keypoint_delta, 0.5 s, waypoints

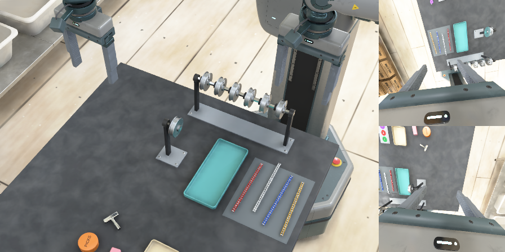R -241 849 895, 0 100 0, -84 0 54, 100. L 232 808 783, 0 100 0, -84 0 54, 99. Camera 1169, -1 77 64, 100 2 0

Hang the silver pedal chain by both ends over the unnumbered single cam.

R616556437465499526536499479 L500570514535500479464501525
